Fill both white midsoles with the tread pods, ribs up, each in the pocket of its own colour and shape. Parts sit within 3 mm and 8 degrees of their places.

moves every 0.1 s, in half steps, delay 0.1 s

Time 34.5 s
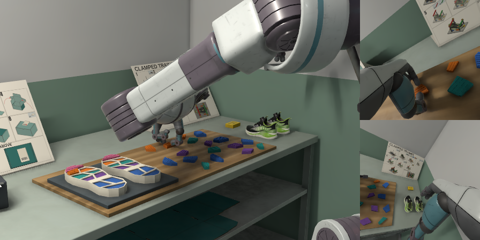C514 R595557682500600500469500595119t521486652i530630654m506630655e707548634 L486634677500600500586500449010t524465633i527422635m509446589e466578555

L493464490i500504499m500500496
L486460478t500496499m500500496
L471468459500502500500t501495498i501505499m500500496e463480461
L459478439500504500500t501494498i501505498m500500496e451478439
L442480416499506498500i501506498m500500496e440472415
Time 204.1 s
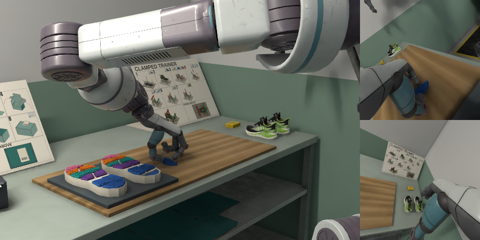C514 R595557682500600500469500595119t521486652i530630654m506630655e707548634 L487635631500600500413500450014t524466633i526417635m509446593e435535523

Li501505500
Li501506500
Lt500502499i500502499
Lt500500499i500503498m500500497
L500500500m500501496
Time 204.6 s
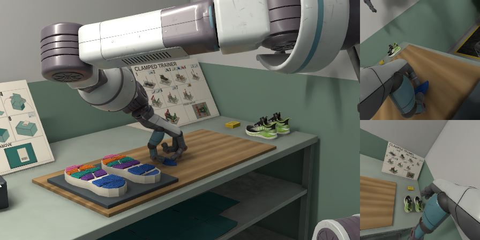C514 R595557682500600500469500595119t521486652i530630654m506630655e707548634 L487635631499600500413499450011t524466633i526423635m509446592e435536523

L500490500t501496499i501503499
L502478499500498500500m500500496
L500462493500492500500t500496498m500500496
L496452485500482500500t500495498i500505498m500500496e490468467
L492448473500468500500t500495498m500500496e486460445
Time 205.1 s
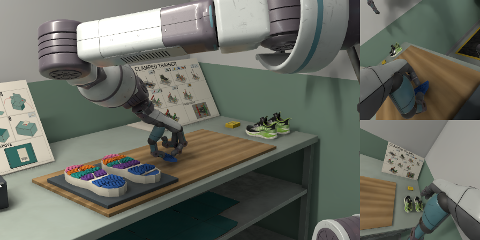C514 R595557682500600500469500595119t521486652i530630654m506630655e707548634 L487628629499600500417499445010t524464633i527422635m509446586e434532519

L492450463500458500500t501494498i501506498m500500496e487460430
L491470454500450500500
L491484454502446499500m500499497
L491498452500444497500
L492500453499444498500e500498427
